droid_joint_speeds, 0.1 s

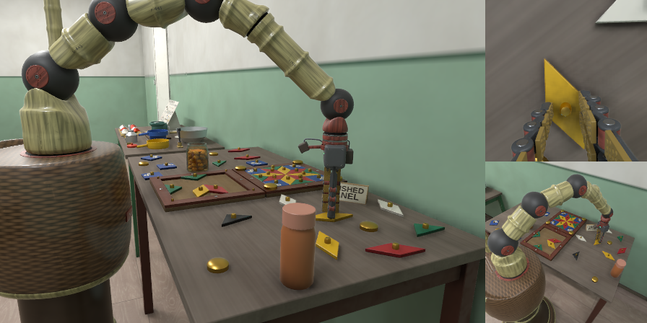R joints 5 50 18 64 0 47 10, 761 -64 32, 0 -1 -100, 25 97 0, 31. Torso joints 308. Base. Camera 465 -935 371, 6 97 -23, 100 -6 0

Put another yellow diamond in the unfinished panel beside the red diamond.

[0.00, 0.00, 0.00, 0.00, 0.00, 0.00, 0.00, 0.87, 0.000, 0.000, 0.000, 0.00]
